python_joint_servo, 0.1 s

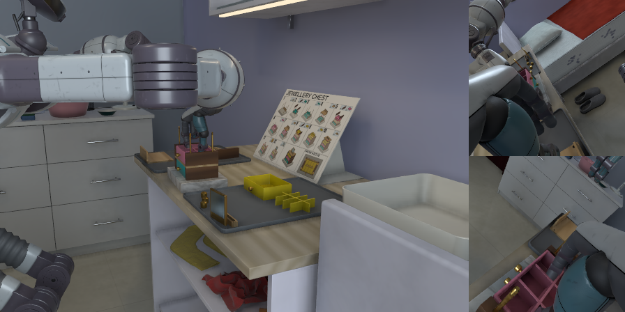R joints 128 32 -95 105 124 -61 -58, 601 77 108, -2 5 -100, -52 85 5, 26, tips 22 26 153, 22 89 154, 8 56 79. L joints 134 104 -83 130 129 -77 -50, 422 393 221, 1 -5 -100, -22 97 -5, 23, tips 21 -37 153, 33 -80 155, 9 -80 154. Torso joints 289. Base. Camera 529 -1208 388, 15 96 -23, 99 -15 0
right.servo_j([2.243, 0.551, -1.656, 1.831, 2.170, -1.069, -1.017])
right.gripper.move(0.026)
right.move_thumb(0.022, 0.026, 0.153)
right.move_index(0.022, 0.089, 0.154)
right.move_middle(0.008, 0.056, 0.079)
left.servo_j([2.347, 1.812, -1.444, 2.266, 2.258, -1.350, -0.873])
left.gripper.move(0.023)
left.move_thumb(0.021, -0.037, 0.153)
left.move_index(0.033, -0.080, 0.155)
left.move_middle(0.009, -0.080, 0.154)
torso.move(0.289)
base.move(0.000, 0.000, 0.000)

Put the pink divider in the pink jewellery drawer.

right.servo_j([2.246, 0.550, -1.670, 1.831, 2.170, -1.060, -1.029])
right.gripper.move(0.011)
right.move_thumb(0.024, 0.043, 0.150)
right.move_index(0.024, 0.073, 0.151)
left.move_thumb(0.021, -0.036, 0.153)
left.move_middle(0.009, -0.081, 0.154)
